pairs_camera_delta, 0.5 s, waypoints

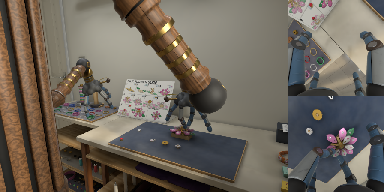R 228 151 1049, 4 98 22, 68 -18 71, 14, tips 0 -17 179, 126 0 171, 0 17 178, -126 0 171. L -297 57 1306, 22 85 48, 83 9 -55, 195, tips 0 110 179, 110 0 179, 0 -110 179, -110 0 179. Base. Camera 470, -4 -98 -21

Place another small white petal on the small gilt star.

R: position x=+2 y=+1 z=+0 grip=-14 thumb thumb_x=+0 thumb_y=+4 thumb_z=-2 index index_x=+0 index_y=+0 index_z=+0 middle middle_x=+0 middle_y=-5 middle_z=-2 ring ring_x=+0 ring_y=+0 ring_z=+0 | L: position x=+0 y=+0 z=+0 | base forward=+0 left=+0 turn_left=+0.0
